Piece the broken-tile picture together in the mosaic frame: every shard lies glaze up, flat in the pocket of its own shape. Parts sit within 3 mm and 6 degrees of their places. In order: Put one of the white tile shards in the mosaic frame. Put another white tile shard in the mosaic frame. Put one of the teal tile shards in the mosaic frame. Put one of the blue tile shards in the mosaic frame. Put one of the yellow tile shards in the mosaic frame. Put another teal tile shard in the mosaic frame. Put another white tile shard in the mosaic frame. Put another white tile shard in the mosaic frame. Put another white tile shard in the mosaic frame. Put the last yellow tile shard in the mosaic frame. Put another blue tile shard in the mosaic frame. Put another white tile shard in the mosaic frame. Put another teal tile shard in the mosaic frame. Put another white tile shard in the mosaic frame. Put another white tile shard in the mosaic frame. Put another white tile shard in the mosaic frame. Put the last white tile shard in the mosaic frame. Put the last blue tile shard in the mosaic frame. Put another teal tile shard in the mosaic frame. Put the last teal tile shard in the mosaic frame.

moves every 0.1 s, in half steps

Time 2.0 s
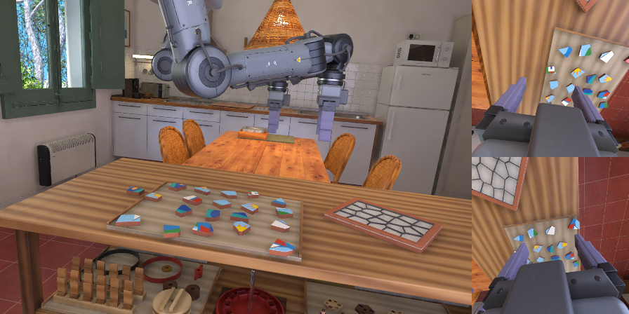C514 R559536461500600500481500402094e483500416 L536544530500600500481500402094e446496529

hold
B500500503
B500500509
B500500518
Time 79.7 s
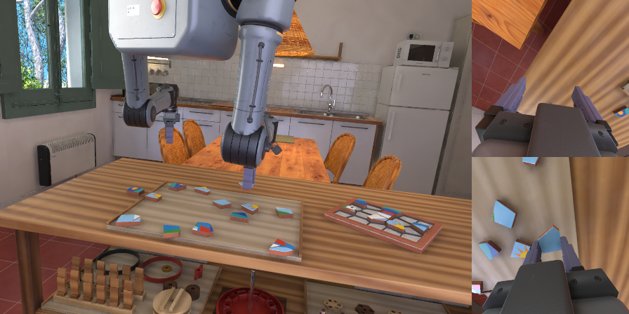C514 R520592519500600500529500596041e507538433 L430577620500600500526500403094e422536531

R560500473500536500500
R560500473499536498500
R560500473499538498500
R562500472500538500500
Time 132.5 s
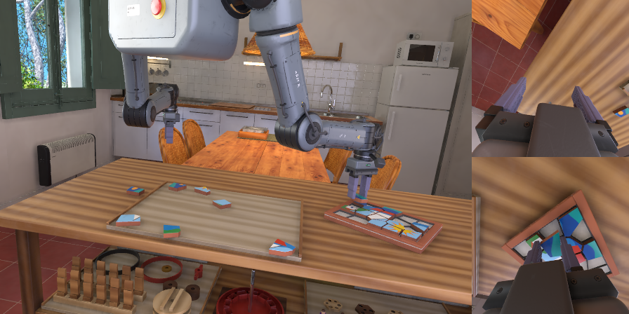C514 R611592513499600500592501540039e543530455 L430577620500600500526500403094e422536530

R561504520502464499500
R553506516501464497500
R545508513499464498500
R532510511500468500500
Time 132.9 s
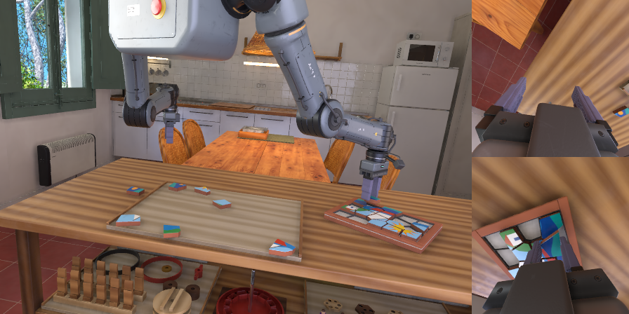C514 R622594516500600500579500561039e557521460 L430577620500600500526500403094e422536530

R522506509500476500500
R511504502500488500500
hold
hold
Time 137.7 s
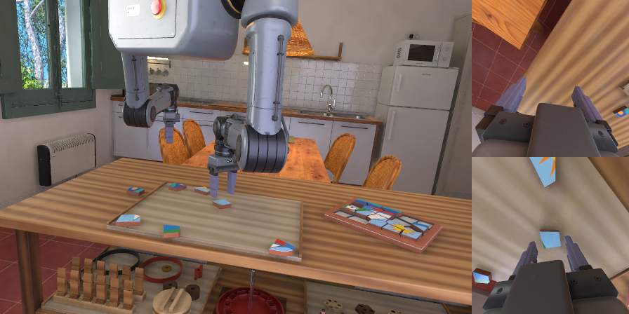C514 R496595503500600500579500561057e515536415 L430577620500600500526500403094e422536531

hold
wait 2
R501500502
hold
hold
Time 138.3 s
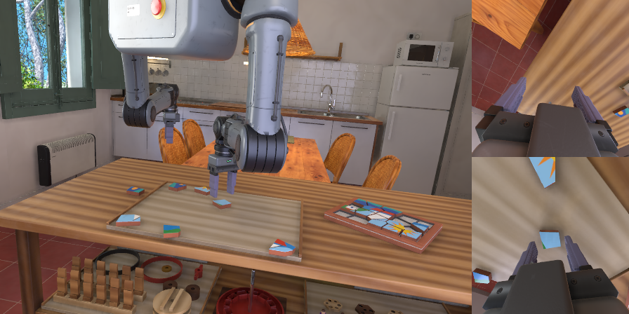C514 R496595504500600500579500561057e515537416 L430577620500600500526500403094e422536531

hold
R500512500500502500500
R500526500
R500528500
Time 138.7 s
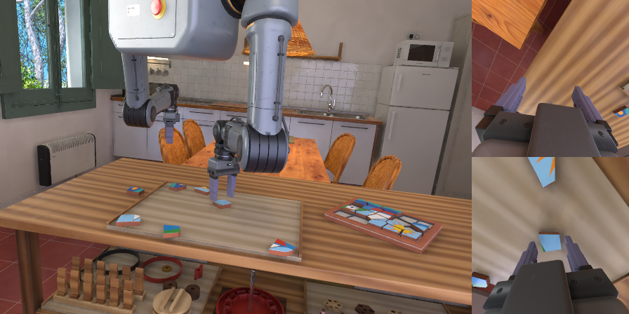C514 R496599504500600500579500561057e516537416 L430577620500600500526500403094e422536531

R500522500
R500516500
R499510498
hold
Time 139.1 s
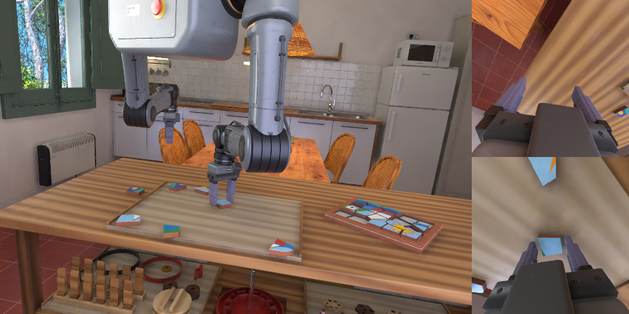C514 R496602503500600500579500561057e517537416 L430577620500600500526500403094e422536530

hold
R501500502500500500482
hold
hold
hold
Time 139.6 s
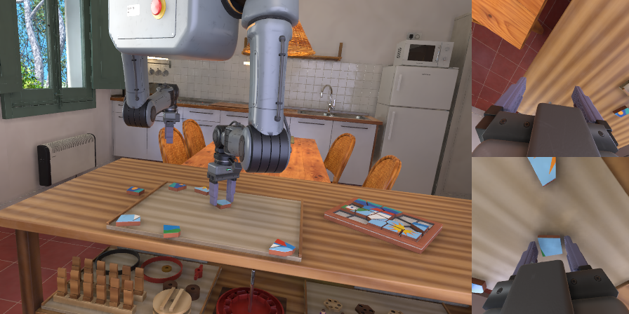C514 R496602504500600500579500561048e517537417 L430577620500600500526500403094e422536531

hold
hold
R500498500
R500486500500500500496
R502476499500502500500
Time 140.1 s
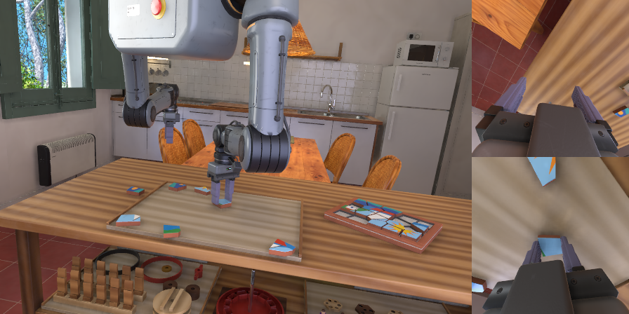C514 R496601504500600500579500561042e517537416 L430577620500600500526500403094e422536531

R504470499500508500500
R510468498500516500500
R519472499500526500500
R529480498500532500500
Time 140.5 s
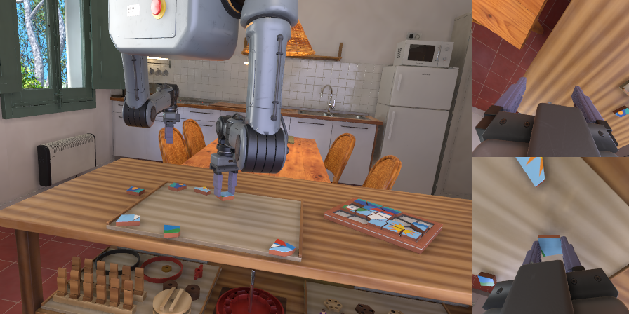C514 R499594503500600500586500551042e515536414 L430577620500600500526500403094e422536531

R537486497500536500500
R542492497499538498500
R544496498499536498500
R546500498500536500500
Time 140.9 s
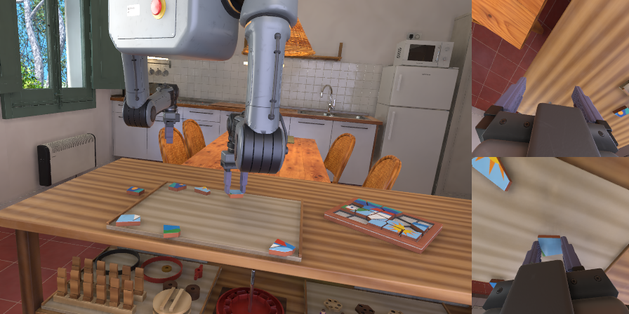C514 R507592503500600500597500525042e514536413 L430577620500600500526500403094e422536531

R544500496500536500500
R544500496500536500500
R546500498500536500500
R544500498500536500500
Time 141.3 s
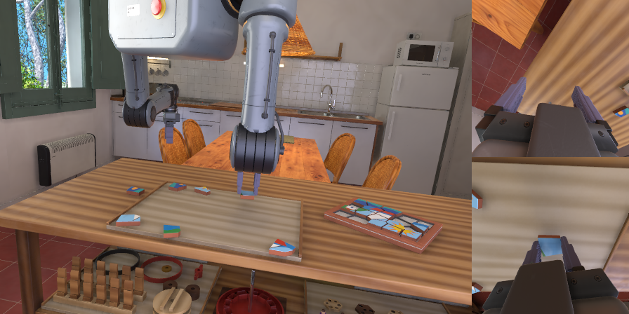C514 R516592502500600500600500500042e511536412 L430577620500600500526500403094e422536531

R544500498499536498500
R544500498499536498500
R544498496500536500500
R544500496500538500500
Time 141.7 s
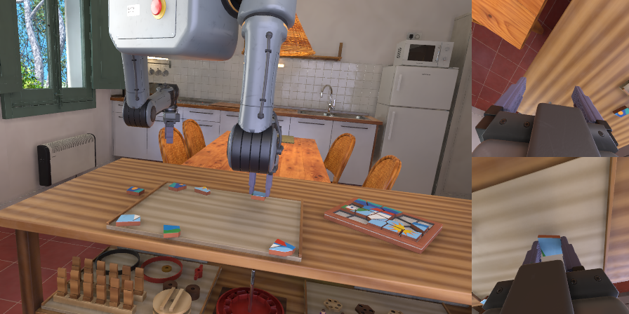C514 R527592502500600500595500469042e510536413 L430577620500600500526500403094e422536530

R544500496500538500500
R546500498499536498500
R546500498499536498500
R545500496500536500500
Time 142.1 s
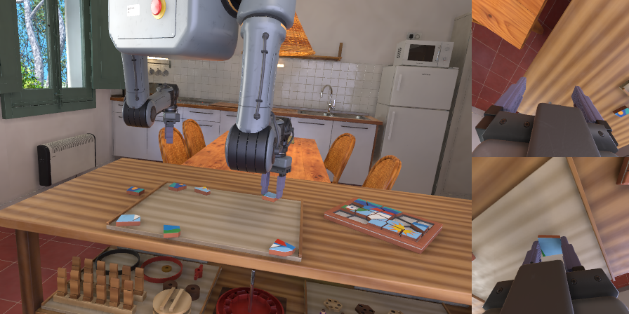C514 R537592501500600500582500443042e510536415 L430577620500600500526500403094e422536530

R544500496500536500500
R544500498500536500500
R544498498500536500500
R544498496500536500500
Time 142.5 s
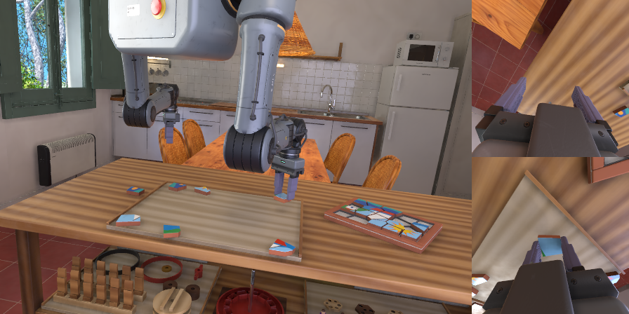C514 R547592500500600500563500423042e510537418 L430577620500600500526500403094e422536530

R544500496499536498500
R544500498499536498500
R546500498500536500500
R546500498500536500500
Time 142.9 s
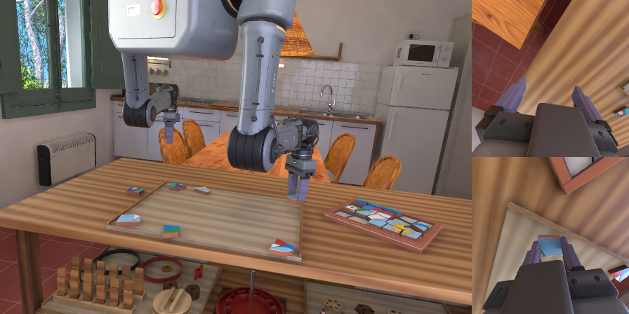C514 R556592500500600500543500410042e512538422 L430577620500600500526500403094e422536530

R544500496500536500500
R544498496499536498500
R544500498499536498500
R546500498500536500500
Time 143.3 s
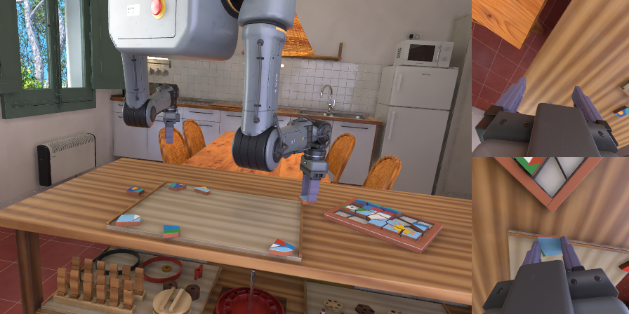C514 R567592499500600500512500401042e515538427 L430577620500600500526500403094e422536530

R544500496500538500500
R544498496500536500500
R545498496500536500500
R544500498500536500500
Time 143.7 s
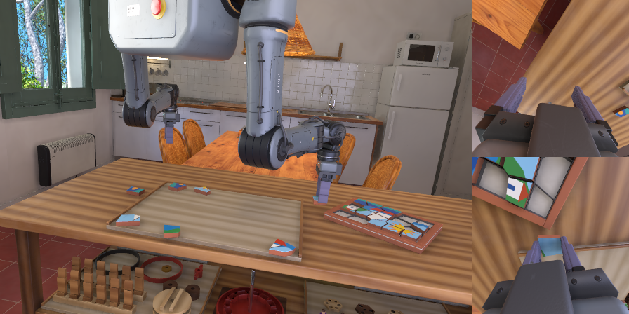C514 R577592498500600500484500401042e519538432 L430577620500600500526500403094e422536530

R544502498499536498500
R544502498499536498500
R544502496500536500500
R544504496500536500500
